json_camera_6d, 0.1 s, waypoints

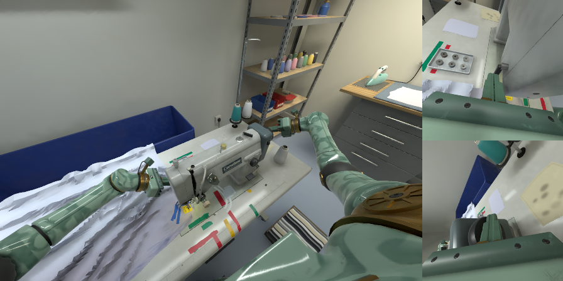R 280 -51 751, -77 12 63, 63 32 71, 0. L -158 176 631, 72 17 67, 51 54 -67, 0. Base. Head -28 42. Camera 672, 0 -74 -67
{"right": {"position": [0.280, -0.051, 0.751], "rotation": [0.117, -0.940, 0.320, 0.631, 0.319, 0.707], "gripper": 0.000}, "left": {"position": [-0.158, 0.176, 0.631], "rotation": [0.474, -0.828, -0.299, 0.508, 0.535, -0.675], "gripper": 0.000}, "base": [0.000, 0.000, 0.000], "head": [-0.487, 0.732]}

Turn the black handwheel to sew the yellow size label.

{"right": {"position": [0.284, -0.059, 0.722], "rotation": [0.105, -0.939, 0.328, 0.626, 0.318, 0.712], "gripper": 0.000}, "left": {"position": [-0.160, 0.177, 0.628], "rotation": [0.473, -0.828, -0.303, 0.508, 0.537, -0.674], "gripper": 0.005}, "base": [0.000, 0.000, 0.000], "head": [-0.486, 0.732]}
